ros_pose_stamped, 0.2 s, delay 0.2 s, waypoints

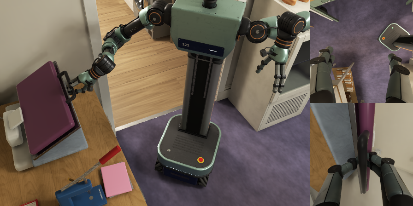R 489 -543 262, 42 -67 -62, 44 -44 78, 0, tips 0 -6 143, 12 6 144, -12 10 145. L 329 321 488, 25 -6 -97, -82 -54 -18, 126, tips 0 75 145, 12 -74 147, -12 -74 147. Camera 1322 196 1301, -64 -23 -73, -35 94 1
right_pose: {position: {x: 0.4891, y: -0.5427, z: 0.2621}, orientation: {x: 0.844, y: 0.310, z: 0.091, w: 0.429}}
right_gripper: {position: 0.0000}
right_thumb: {thumb_x: 0.0000, thumb_y: -0.0065, thumb_z: 0.1429}
right_index: {index_x: 0.0115, index_y: 0.0059, index_z: 0.1438}
right_middle: {middle_x: -0.0115, middle_y: 0.0095, middle_z: 0.1452}
left_pose: {position: {x: 0.3287, y: 0.3210, z: 0.4878}, orientation: {x: -0.869, y: 0.477, z: -0.126, w: 0.036}}
left_gripper: {position: 0.1261}
left_thumb: {thumb_x: 0.0000, thumb_y: 0.0751, thumb_z: 0.1454}
left_index: {index_x: 0.0115, index_y: -0.0741, index_z: 0.1465}
left_middle: {middle_x: -0.0115, middle_y: -0.0741, middle_z: 0.1465}

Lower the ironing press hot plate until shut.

right_pose: {position: {x: 0.4692, y: -0.5181, z: 0.1721}, orientation: {x: 0.844, y: 0.309, z: 0.092, w: 0.430}}
right_thumb: {thumb_x: 0.0000, thumb_y: -0.0102, thumb_z: 0.1445}
right_index: {index_x: 0.0115, index_y: 0.0074, index_z: 0.1442}
right_middle: {middle_x: -0.0115, middle_y: 0.0086, middle_z: 0.1447}
left_pose: {position: {x: 0.3276, y: 0.3218, z: 0.4876}, orientation: {x: -0.869, y: 0.477, z: -0.127, w: 0.036}}
